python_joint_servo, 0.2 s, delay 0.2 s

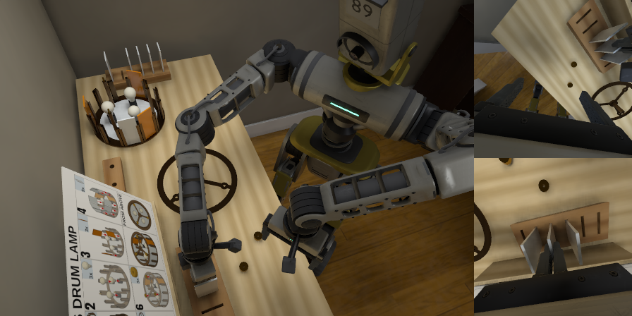R joints 77 18 -79 61 -104 91 77, 560 -117 122, 0 0 -100, 58 82 0, 5. L joints 132 8 -135 93 -43 61 -126, 441 49 247, 0 0 -100, 0 -100 0, 110. Torso joints 460. Base. Camera 741 76 969, -50 -30 -81, -55 83 4
right.servo_j([1.348, 0.309, -1.373, 1.059, -1.817, 1.581, 1.344])
right.gripper.move(0.005)
left.servo_j([2.310, 0.145, -2.353, 1.625, -0.746, 1.061, -2.195])
left.gripper.move(0.110)
torso.move(0.460)
base.move(0.000, 0.000, 0.000)

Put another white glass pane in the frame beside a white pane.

right.servo_j([1.397, 0.316, -1.355, 1.081, -1.791, 1.638, 1.356])
right.gripper.move(0.000)
left.servo_j([2.310, 0.146, -2.353, 1.626, -0.746, 1.061, -2.195])
